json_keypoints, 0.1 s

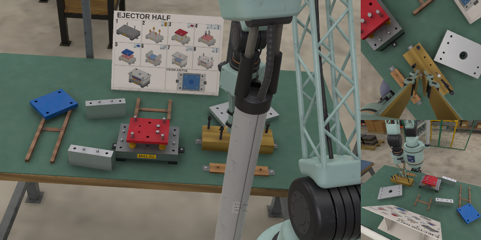R 575 139 96, 0 0 -100, 71 -70 0, 10. Base. Camera -619 326 1069, 78 -1 -63, 3 -100 5
{"arm": {"points": [575.5, 138.4, 215.7, 564.4, 149.3, 95.8, 586.0, 127.9, 95.7]}, "base": [0.0, 0.0, 0.000]}

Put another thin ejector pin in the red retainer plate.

{"arm": {"points": [575.4, 138.5, 223.2, 568.1, 145.6, 103.3, 582.3, 131.5, 103.2]}, "base": [0.0, -0.2, 0.000]}
